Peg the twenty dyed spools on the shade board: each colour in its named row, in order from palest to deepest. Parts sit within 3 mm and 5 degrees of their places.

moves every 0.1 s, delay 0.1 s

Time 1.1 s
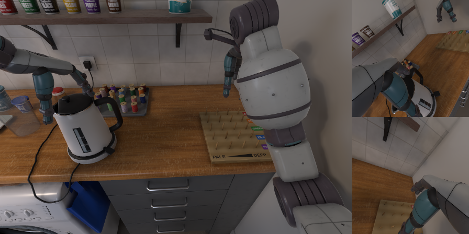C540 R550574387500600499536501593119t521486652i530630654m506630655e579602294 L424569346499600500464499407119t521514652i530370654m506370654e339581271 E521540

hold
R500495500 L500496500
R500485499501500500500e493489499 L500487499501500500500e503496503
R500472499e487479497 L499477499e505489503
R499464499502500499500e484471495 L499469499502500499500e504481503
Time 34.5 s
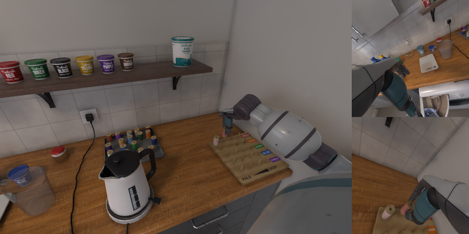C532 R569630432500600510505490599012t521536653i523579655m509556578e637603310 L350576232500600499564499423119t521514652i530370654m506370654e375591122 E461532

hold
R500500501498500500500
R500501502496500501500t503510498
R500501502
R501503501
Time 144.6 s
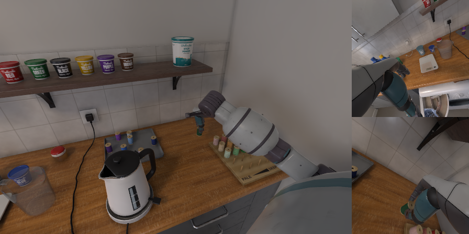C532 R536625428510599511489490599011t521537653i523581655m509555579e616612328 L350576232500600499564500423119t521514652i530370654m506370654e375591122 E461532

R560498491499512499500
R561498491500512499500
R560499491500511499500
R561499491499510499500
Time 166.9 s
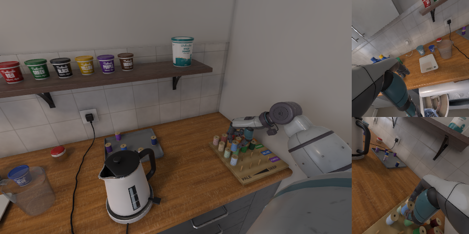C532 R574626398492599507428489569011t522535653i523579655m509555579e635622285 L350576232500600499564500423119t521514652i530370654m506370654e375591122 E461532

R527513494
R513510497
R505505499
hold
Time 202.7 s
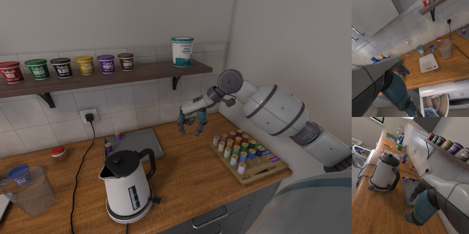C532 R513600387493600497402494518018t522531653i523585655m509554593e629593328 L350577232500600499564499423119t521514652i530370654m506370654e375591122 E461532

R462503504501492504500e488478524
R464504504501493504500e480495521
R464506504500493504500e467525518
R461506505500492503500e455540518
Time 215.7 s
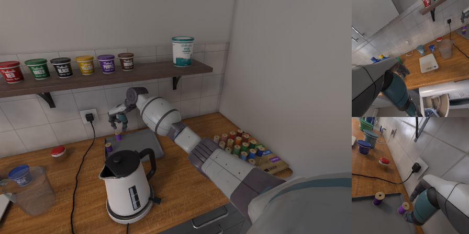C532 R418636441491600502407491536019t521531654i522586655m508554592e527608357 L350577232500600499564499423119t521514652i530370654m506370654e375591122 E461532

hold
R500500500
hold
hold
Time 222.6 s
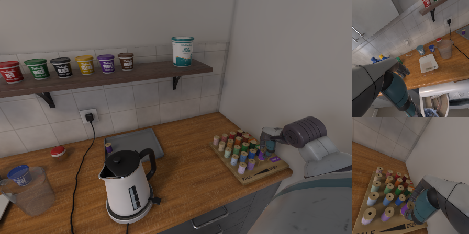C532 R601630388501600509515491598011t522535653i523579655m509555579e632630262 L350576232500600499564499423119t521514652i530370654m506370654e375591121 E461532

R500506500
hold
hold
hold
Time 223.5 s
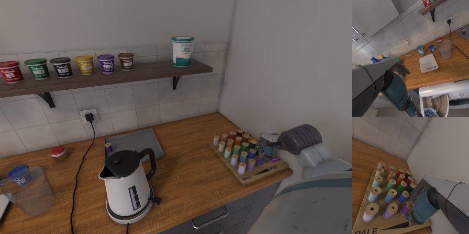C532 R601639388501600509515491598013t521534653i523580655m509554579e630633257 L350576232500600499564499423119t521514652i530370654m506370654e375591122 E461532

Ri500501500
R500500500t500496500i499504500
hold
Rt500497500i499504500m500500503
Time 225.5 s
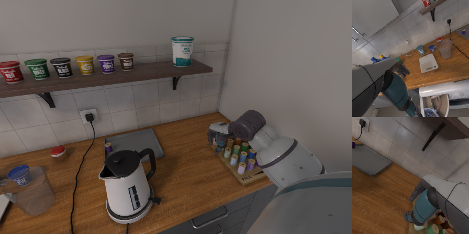C532 R540630397494599510464488593019t521531653i522586655m509554593e627626296 L350576232500600499564499423119t521514652i530370654m506370654e375591122 E461532

R443501509501479502500
R443501509501479502500
R444501508500479503500
R445500509500479503500
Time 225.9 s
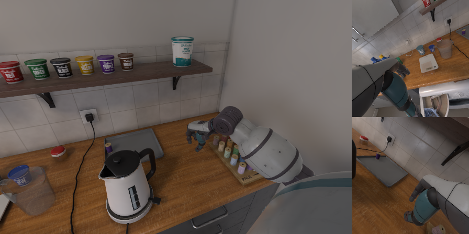C532 R517630401491599509439487579019t521531653i522586655m509554593e622620313 L350576232500600499564499423119t521514652i530370654m506370654e375591122 E461532

R445500509501480503500
R444500509501480503500e469498535
R444501509501480503500e463502533
R443501510501479502500e457504532
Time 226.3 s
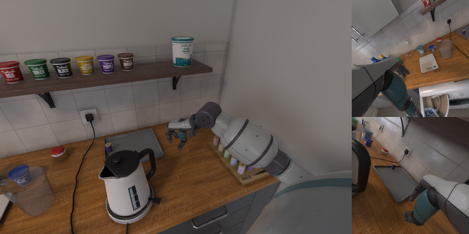C532 R494631404487599506420486559019t521531653i522586655m509554593e610618328 L350576232500600499564499423119t521514652i530370654m506370654e375591122 E461532

R442500510501479502500e452505531
R441500509501480503500
R441501509501481503500
R441500510501481502500
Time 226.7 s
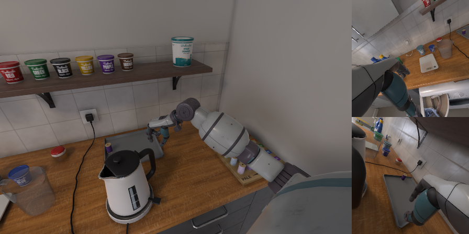C532 R474631407484599503408484537019t521531653i522586655m509554593e595619338 L350576232500600499564499423119t521514652i530370654m506370654e375591122 E461532

R441499510501482502500
R441500510501483502500
R441501509501484502500
R441500509501485501500
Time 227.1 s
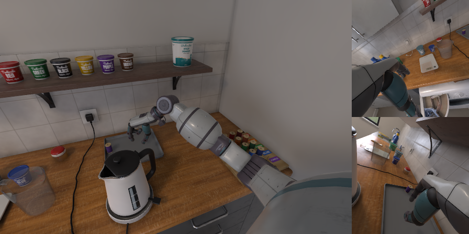C532 R450631411482598500402482512019t521531653i522586655m509554593e571619348 L350576232500600499564499423119t521514652i530370654m506370654e375591122 E461532

R442500509501486501500
R443501509501488501500
R445504508501489501500
R456508507501492501500
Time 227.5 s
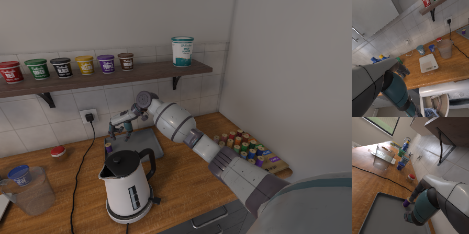C532 R427632414481598496402481492019t521531653i522586655m509554593e545615354 L350576232500600499564499423119t521514652i530370654m506370654e375591122 E461532

R470512505501496500500
R485510503501499500500
hold
R500500500501500501500
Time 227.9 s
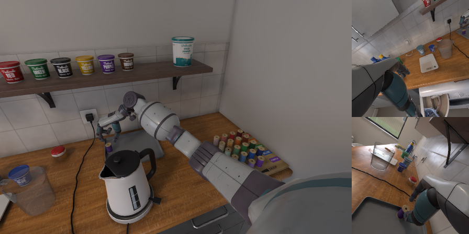C532 R413636416481598495403481484019t521531653i522586655m509554593e530611355 L350577232500600499564499423119t521514652i530370654m506370654e375591122 E461532

hold
hold
R500500500
hold
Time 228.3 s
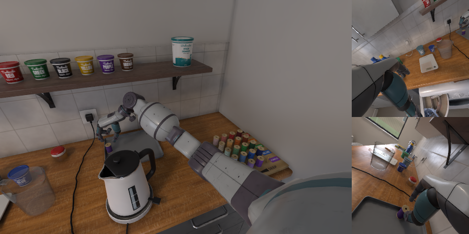C532 R413636417480598496403480484019t521531653i522586655m509554593e530611355 L350576232500600499564499423119t521514652i530370654m506370654e375591122 E461532

R499503500
R496507500
R496513499
R497518500
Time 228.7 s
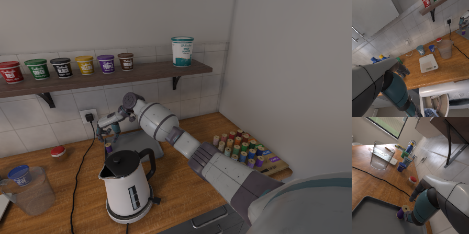C532 R412637416480598496403480484019t521531653i522586655m509554593e529612354 L350576232500600499564499423119t521514652i530370654m506370654e375591122 E461532

R500520500
R500516500
R501509500
hold
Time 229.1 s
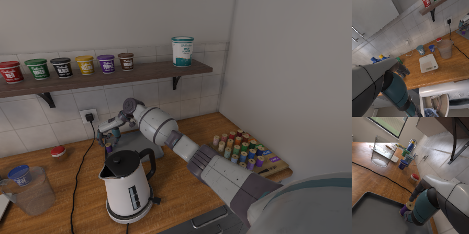C532 R412644416480598495403480484019t521531653i522586655m509554593e529614353 L350576232500600499564499423119t521514652i530370654m506370654e375591122 E461532

hold
hold
R499500500t500503500i501495500
Rt500505500i501493500
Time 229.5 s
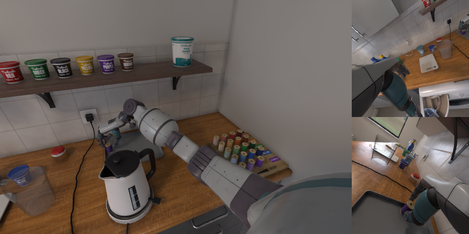C532 R412645416480598496403480484019t521531653i522586655m509554593e529614353 L350576232500600499564499423119t521514652i530370654m506370654e375591122 E461532

R499500500t500505500i501493500
Rt500505500i501493500
Rt500502499i500496499
R500497500t500506498i501492497m500500498
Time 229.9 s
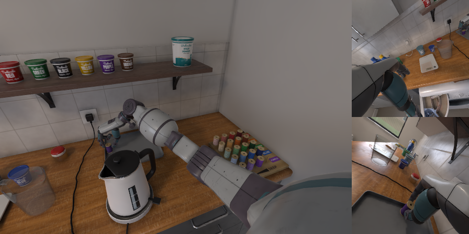C532 R411645416480598496403480484012t521534654i523580656m509554593e528614353 L350576232500600499564499423119t521514652i530370654m506370654e375591122 E461532

R501482500t501510497i502489496m500499496
R504465500500501500500t501511497
R517459498500503500500m500500496
R533468495500505500500i501491498m500500496
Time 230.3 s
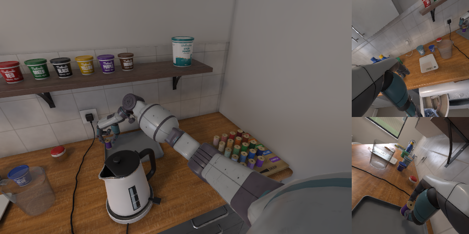C532 R414633416480598496403480486011t521534653i524578654m509553589e532612355 L350576232500600499564499423119t521514652i530370654m506370654e375591122 E461532

R548482493500507500500t502511498m500500496
R556490493500510500500m500500496
R560498493499511500500
R560500493499512500500m500500496
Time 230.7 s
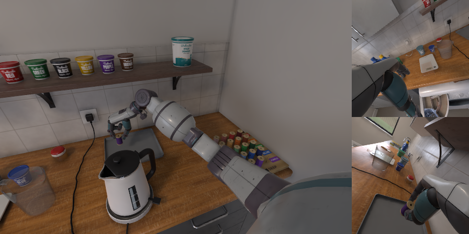C532 R432628414480598499402480496011t521535653i524578655m509554585e547615354 L350576232500600499564499423119t521514652i530370654m506370654e375591122 E461532

R560499492499514500500
R559499492499515500500m500500496
R559499492499515500500
R559499492499516500500
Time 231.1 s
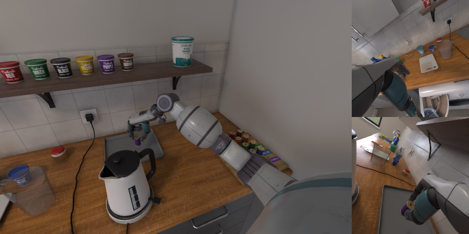C532 R459628411480598503404480519011t521535653i524578655m509554580e580619345 L350576232500600499564500423119t521514652i530370654m506370654e375591122 E461532

R559499492499517500500m500502499
R559500492499517500500e558495472
R559499492500518499500e554494469
R558500492500519499500e550494467
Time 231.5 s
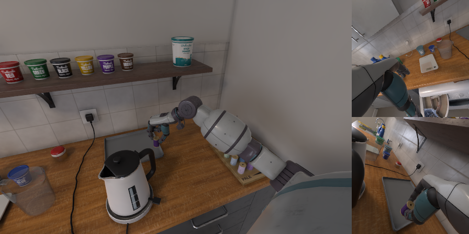C532 R480627408481598507410480539012t521535653i524578655m509556579e599617337 L350576232500600499564500423119t521514652i530370654m506370654e375591122 E461532

R558498493500519499500e546494465
R559501493499519499500e540499462
R559499493499520499500e534504460
R559500493499520499500e527509458
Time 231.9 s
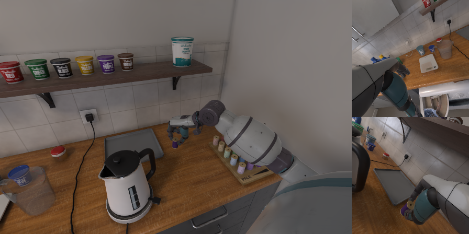C532 R507627405484598512426480564012t521535653i524578655m509556579e621617318 L350576232500600499564500423119t521514652i530370654m506370654e375591122 E461532

R558500493500520499500
R558498493500520499500
R559500493500520499500
R559500493499520498500
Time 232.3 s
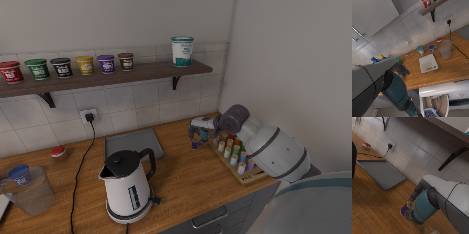C532 R530626402487598516446479582012t521535653i524578655m509556579e629622300 L350576232500600499564500423119t521514652i530370654m506370654e375591122 E461532

R559500493499519498500
R559500494500519498500
R560501494500519499500
R559500493499518499500
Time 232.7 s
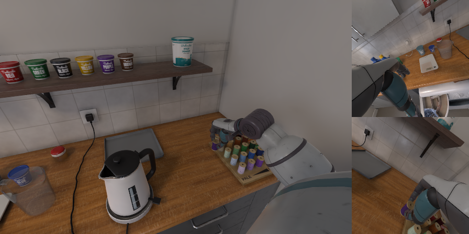C532 R551625400492598519466480592012t521535653i524578655m509556579e631626288 L350576232500600499564499423119t521514652i530370654m506370654e375591122 E461532

R559500493499517499500
R559500494499517499500
R560501494499516499500
R559500493500515499500
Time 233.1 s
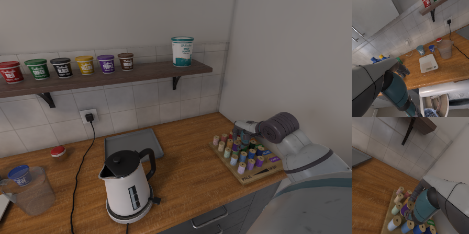C532 R575625397496598519489481597012t521535653i524578655m509556579e632629274 L350576232500600499564499423119t521514652i530370654m506370654e375591122 E461532

R559501493500514498500
R559501493499513499500
R558504494499512499500
R553507494499510499500
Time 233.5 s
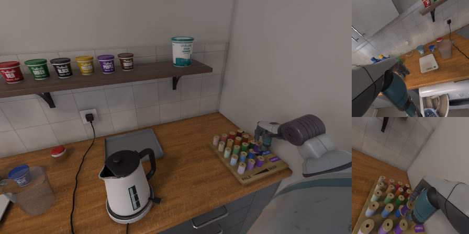C532 R602624394500598519509481598012t521535653i524578655m509556579e632631262 L350576232500600499564499423119t521514652i530370654m506370654e375591122 E461532

R537514496500506499500t503511497
R521518498500503499500
R508514499
hold
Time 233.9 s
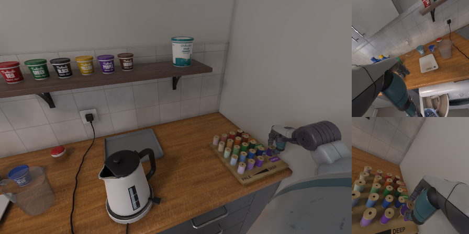C532 R613629392502598519514481597012t522535653i524579655m509556579e631632257 L350576232500600499564499423119t521514652i530370654m506370654e375591122 E461532

R500501500500501500500
hold
hold
R501501502497500499500
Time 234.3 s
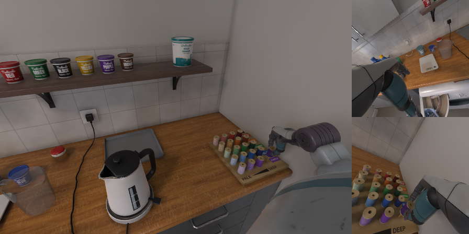C532 R613630392502598519515481597012t523535653i524579655m509556579e630633256 L350576232500600499564499423119t521514652i530370654m506370654e375591122 E461532

R501501504494500499500
R500501504
R500502502
R500505500
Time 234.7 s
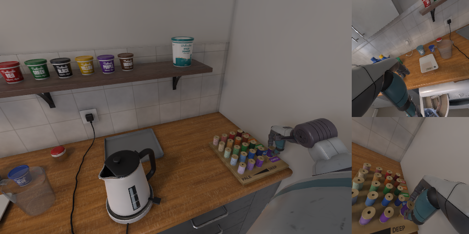C532 R613631393503599514515486598012t523535653i524579655m509556579e632630260 L350576232500600499564499423119t521514652i530370654m506370654e375591121 E461532

R500506500
R500505500
hold
hold
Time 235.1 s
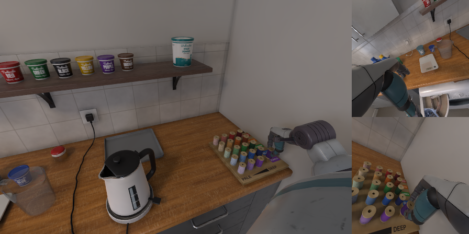C532 R613632393503599514515486598012t523535653i524579655m509556579e632631259 L350576232500600499564499423119t521514652i530370654m506370654e375591122 E461532

hold
hold
R500510499t500505499i500495499e500500495
R500521500t499500500i500499500
R500525500t500499500i500501500
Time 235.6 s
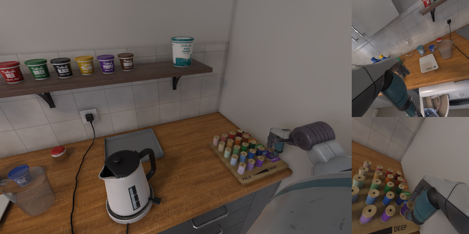C532 R613635393503599514515486598012t522535653i523579655m509556579e632631259 L350576232500600499564499423119t521514652i530370654m506370654e375591122 E461532

R500520501
R500512500t501500500i500501500
Rt500499500i500501500
Rt500496500i499504500
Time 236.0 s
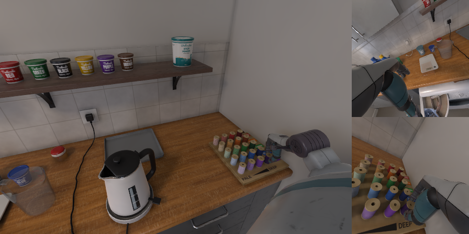C532 R613642393503599514515486598015t522533653i523580655m509556579e630633255 L350576232500600499564499423119t521514652i530370654m506370654e375591122 E461532

hold
Rt500498500i500504500m500499503
R500499500i500502500m500499507
R500490500t500501500m500500507
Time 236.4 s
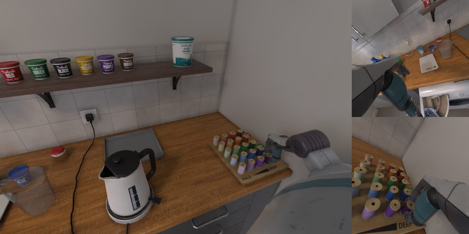C532 R613642393503599514515486598020t522530653i523585655m509555582e630633255 L350576232500600499564499423119t521514652i530370654m506370654e375591122 E461532

R500477500t499501500m499500508
R501465497m499500507
R502460493499500500500m500499505
R503459485497499501500m500500503
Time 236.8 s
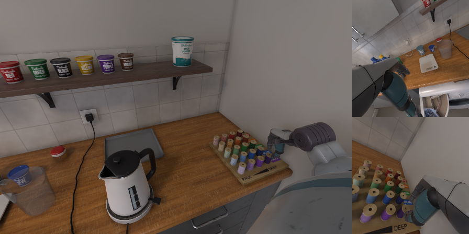C532 R614632392503599514515485598019t522531653i523585655m508554590e632631258 L350576232500600499564499423119t521514652i530370654m506370654e375591122 E461532

R504459477495499501500m500500502
R505459471493498501500
R505460469492498502500
R504463472492498502500
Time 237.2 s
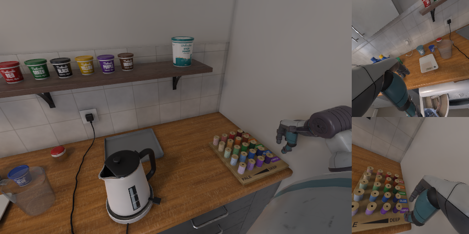C532 R615615383502600508513492599019t521531653i523585655m508554593e637625260 L350576232500600499564499423119t521514652i530370654m506370654e375591122 E461532

R503467475493499501500
R503475480495499501500
R502482486
R502490492498500500500
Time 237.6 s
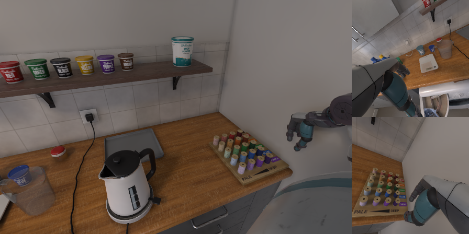C532 R616603373499600501511499599019t521531653i523585655m508554593e642620261 L350576232500600499564499423119t521514652i530370654m506370654e375591122 E461532

hold
hold
hold
hold
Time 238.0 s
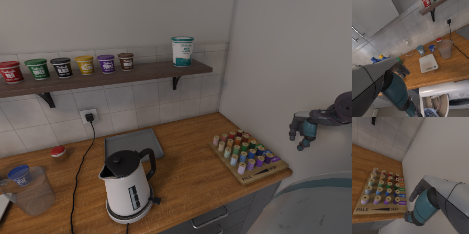C532 R617601372500600500512500599019t521531653i523585655m508554593e642619262 L350576232500600499564499423119t521514652i530370654m506370654e375591122 E461532

hold
hold
hold
hold
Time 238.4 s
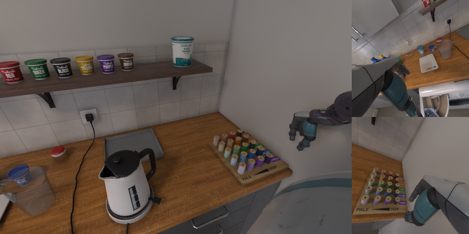C532 R617601372500600500512500599019t521531653i523585655m508554593e642618262 L350576232500600499564499423119t521514652i530370654m506370654e375591122 E461532

hold
hold
hold
hold
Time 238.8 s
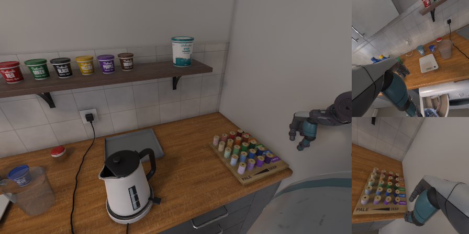C532 R617601372500600500512500599019t521531653i523585655m508554593e642618262 L350576232500600499564499423119t521514652i530370654m506370654e375591122 E461532

done
